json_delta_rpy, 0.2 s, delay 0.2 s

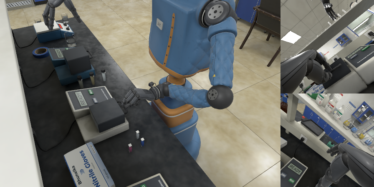R 595 -49 434, 0 0 -100, 100 0 0, 96, tips 17 -13 122, 29 106 124, 6 107 125, -18 107 121. L 455 193 98, 83 -1 -56, -56 0 -83, 0, tips 16 -36 123, 24 -53 125, 6 -45 65, -13 -42 56. Camera 714 810 800, -35 -64 -69, -88 48 0

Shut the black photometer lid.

{"left": {"position": {"x": -1.6, "y": 0.2, "z": 0.0}, "thumb": {"thumb_x": -1.7, "thumb_y": 12.4, "thumb_z": 4.0}, "index": {"index_x": 0.8, "index_y": -14.5, "index_z": 5.4}}}
